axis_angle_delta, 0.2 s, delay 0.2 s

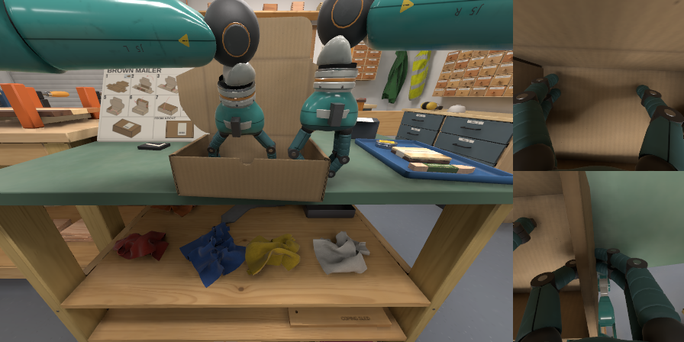R 503 -120 872, 7 -1 -100, -9 -100 0, 4, tips 0 -20 143, 12 1 144, -12 1 144. L 567 30 871, 41 -1 -91, -9 -100 -3, 113, tips 0 66 146, 12 -65 147, -12 -65 146. Base. Head 0 24. Camera 195 0 1012, 91 0 -41, 0 -100 0

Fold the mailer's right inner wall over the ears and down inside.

right position: 0.2 0.0 -0.1; gripper: 0.0; thumb: 0.0 1.6 -0.6; index: 0.0 -1.9 -0.9; middle: 0.0 -1.8 -0.8
left position: 0.0 0.2 -1.4; rotation: -0.11 0.93 -0.35 0.7; gripper: 9.9; thumb: 0.0 -0.7 0.2; index: 0.0 0.1 0.0; middle: 0.0 1.7 0.3
base: 0.0 0.0 0.0
head: 0.0 -0.1
